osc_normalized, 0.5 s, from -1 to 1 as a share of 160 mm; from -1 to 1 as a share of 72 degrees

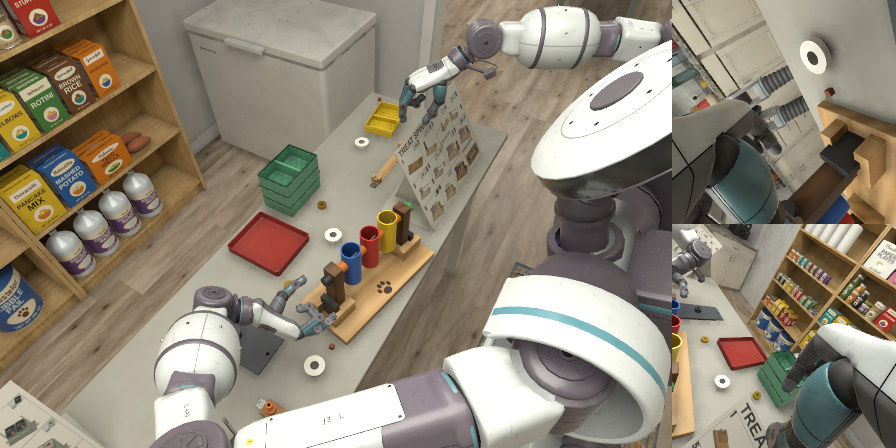R 533 -413 1156, 15 14 -98, 77 60 20, 26, tips 21 26 153, 22 90 155, 9 54 93. L 527 118 963, -20 -96 -19, 89 -26 37, 65, tips 22 1 153, 22 -115 155, 8 -54 93. Base. Camera 138 541 1907, 38 -53 -76, -84 -53 -6

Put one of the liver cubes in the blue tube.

[0.000, 0.000, 0.000, 0.000, 0.000, 0.000, 0.56, 0.000, 0.000, 0.000, 0.000, 0.000, 0.000, 0.000, 0.000, 0.000, -0.103, 0.058, -0.229, 0.374, 0.112, 0.069, 0.39, 0.010, -0.106, -0.079, 0.010, 0.110, -0.102, 0.000, 0.000, 0.000, 0.000, 0.000, 0.000]
